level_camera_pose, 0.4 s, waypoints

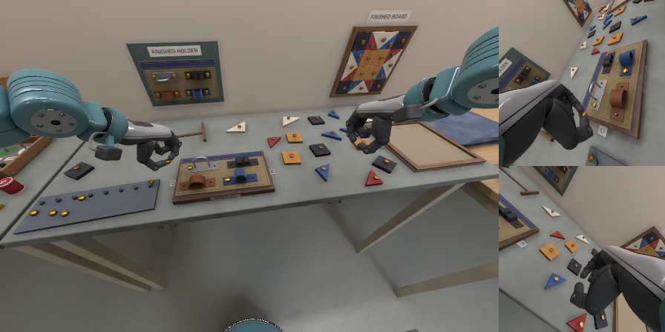R 253 249 309, 0 100 0, -15 0 99, 4, tips 18 33 107, 18 61 108, 6 44 74. L -208 300 303, -1 100 0, -49 0 -87, 3, tips 18 -33 106, 18 -59 108, 6 -44 66. Base. Head -9 46. Camera 382, 0 72 70, 100 0 0
R563562327500600500485500599004t500500500i500500500m500500500 L448575326499600500451500413003t500500500i500500500m500500500 B500500500 E500500

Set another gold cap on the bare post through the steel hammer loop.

R563563327500600500485500599004t499500500m500499500 L469577335500600500448500415000t500499499i501503498m500500499
